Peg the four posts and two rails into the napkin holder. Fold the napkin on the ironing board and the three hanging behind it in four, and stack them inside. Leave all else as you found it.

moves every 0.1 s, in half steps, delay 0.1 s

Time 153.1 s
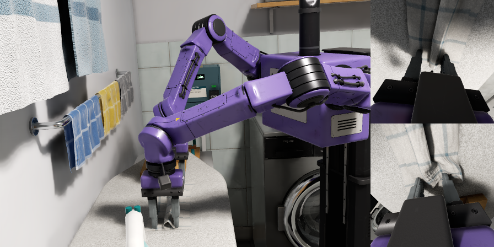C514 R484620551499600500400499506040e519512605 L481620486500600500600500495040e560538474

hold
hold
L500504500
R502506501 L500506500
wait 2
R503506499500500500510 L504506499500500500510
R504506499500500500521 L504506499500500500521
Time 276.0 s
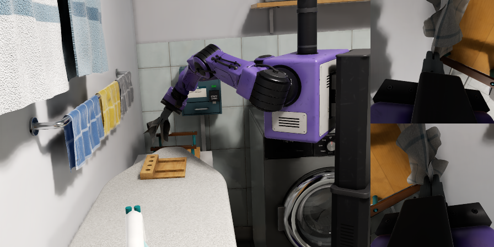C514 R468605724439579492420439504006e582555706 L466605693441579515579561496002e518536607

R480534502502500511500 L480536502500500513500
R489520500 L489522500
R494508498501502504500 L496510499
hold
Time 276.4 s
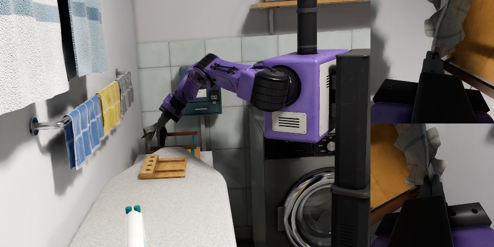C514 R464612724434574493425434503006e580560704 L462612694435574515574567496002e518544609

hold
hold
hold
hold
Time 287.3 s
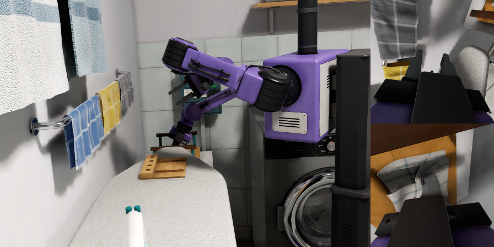C514 R472646703450586499414450504000e577567700 L483574655414550511550587498040e494527576

R485504499
R485504499
R487504500
R489504500
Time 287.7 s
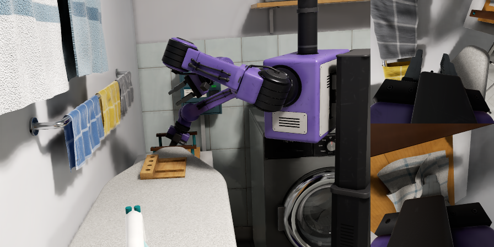C514 R469646703450587499413450504000e575569698 L483574655414550511550587498040e494527576

hold
hold
hold
R502488501
R503472499
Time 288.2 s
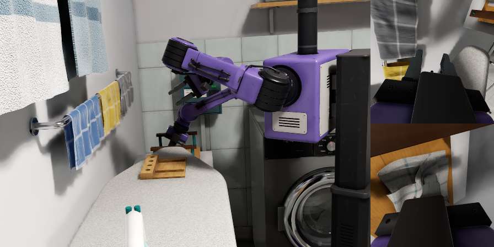C514 R468646703450586499414450504000e574569696 L483574655414550511550587498040e494527576

R502458501e514474520
R505456498e518474521
R520464496
R536476493
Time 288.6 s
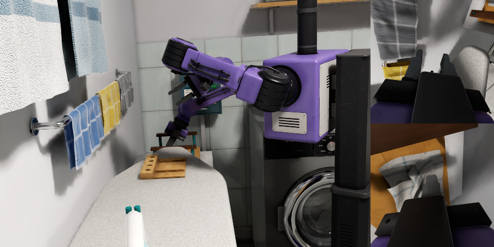C514 R469641703450587499414450504000e576565699 L483574655414550511550587498040e494527576

R548488491
R548492489498500499500
R543498492
R538504494
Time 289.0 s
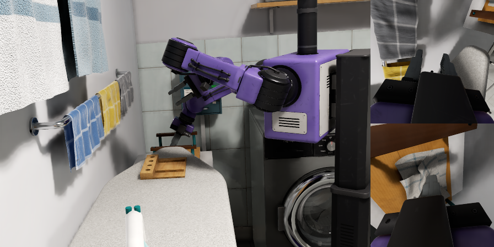C514 R476636702450586499414450504000e583560706 L483574655414550511550587498040e494527576

R535510495
R531510496
R520508496
hold
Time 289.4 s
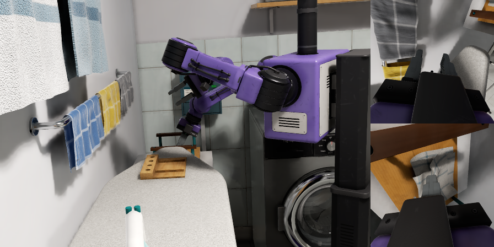C514 R483637701450586499414450504000e588557710 L483574655414550511550587498040e494527576

R503504499
hold
hold
R500502500
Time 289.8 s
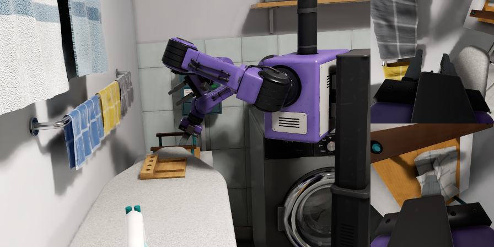C514 R484637701450587499414450504000e588557710 L483574655414550511550587498040e494527576

hold
R500506500
R501516503e502512501
R501526503
R502530505
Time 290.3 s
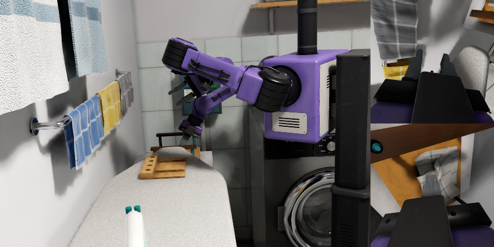C514 R484639701450587499413450504000e588558710 L483574655414550511550587498040e494527576

R501526504
R499522502
R498518499
R498518499
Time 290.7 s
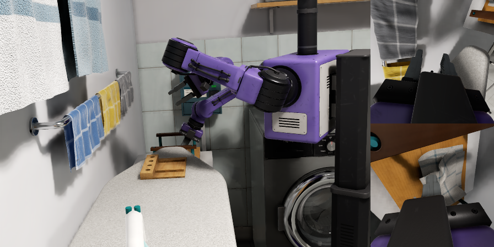C514 R484643702450587499413450504000e588560710 L483574655414550511550587498040e494527576

R496516501
R491510501
R485504501
R481502500
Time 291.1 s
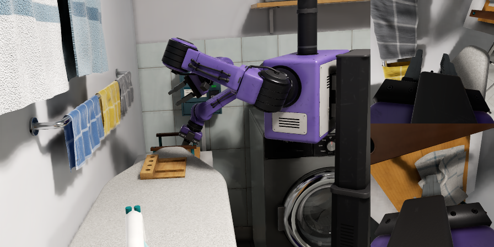C514 R483645702450587499413450504000e587562709 L483574655414550511550587498040e494527576

R479502499
R480502502
R480500502
R483502500
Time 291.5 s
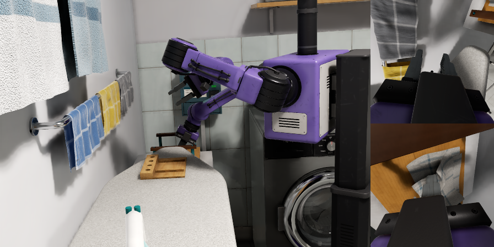C514 R480645702450587498413450504000e584563706 L483574655414550511550587498040e494527576

R483502500
R481502500
R485500501
hold
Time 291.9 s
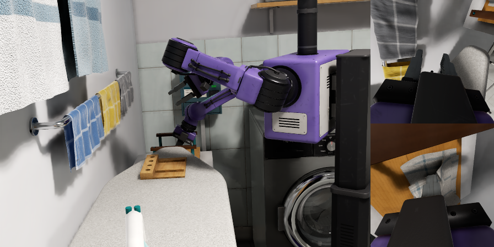C514 R476645702450587499413450504000e581564704 L483574655414550511550587498040e494527576

R497502501
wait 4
R500504500
R500506500
R500510500
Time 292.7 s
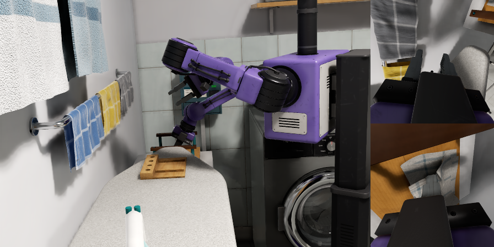C514 R476645702450587499413450504000e580565703 L483574655414550511550587498040e494527576

R500510500
R509508499
R516506497
R522504499e522494516
